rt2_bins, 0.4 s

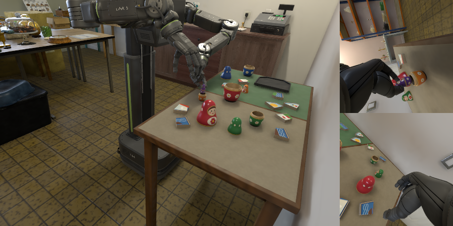R 503 -431 1003, 0 0 -100, 99 10 0, 60, tips 12 2 105, 18 75 105, 3 76 105, -11 76 102, -23 77 91. L 460 -199 871, 78 -32 -54, 36 93 -2, 3, tips 13 -28 105, 13 -51 105, 5 -37 58, -8 -34 52, -18 -33 47. Base. Camera 808 -953 1205, -49 71 -51, 81 59 5

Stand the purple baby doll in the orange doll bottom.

0 128 128 128 128 128 128 64 128 128 128 128 128 128 128 128 128 128 128 128 128 128 128 128 128 113 128 128 128 255 128 128 128 128 128 128 128 128 128 128 128 128 128 128 128 128 128 128
